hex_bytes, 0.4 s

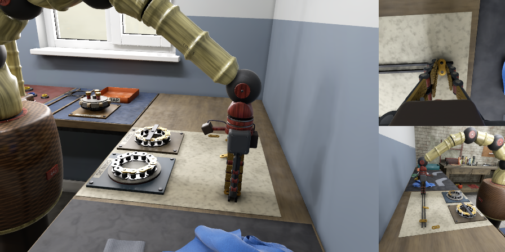R 134 433 654, 0 100 0, -12 0 -99, 20. Base. Camera 1261, 1 37 93, 100 -4 0

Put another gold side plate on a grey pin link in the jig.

8027FF7D9800800800FFF800800800
